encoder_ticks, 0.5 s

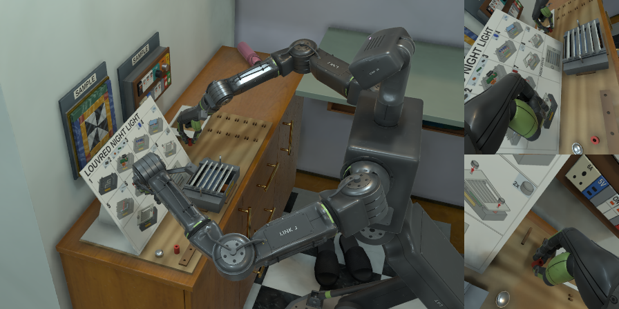R joints 93 39 -107 83 61 -52 62, 627 -213 70, 0 0 -100, 100 -5 0, 6, tips 15 34 124, 24 54 125, 6 56 125, -10 41 58, -22 40 52. L joints 69 38 -52 78 87 -77 -31, 573 176 144, 0 0 -100, -46 89 0, 0, tips 21 -44 80, 18 -46 124, 6 -44 74, -10 -40 66, -23 -39 60. Torso joints 355. Base. Camera 60 1225 1181, 22 -76 -61, -96 -29 2
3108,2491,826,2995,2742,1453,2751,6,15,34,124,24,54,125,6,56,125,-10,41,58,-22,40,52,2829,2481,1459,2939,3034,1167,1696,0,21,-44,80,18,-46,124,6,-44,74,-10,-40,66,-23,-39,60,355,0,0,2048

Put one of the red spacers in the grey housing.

3176,2550,818,3193,2698,1366,2871,0,17,49,119,22,47,122,6,49,122,-10,43,56,-21,41,51,2830,2481,1459,2939,3035,1167,1697,0,22,-45,80,17,-48,124,6,-43,75,-10,-40,66,-23,-39,60,355,0,0,2048
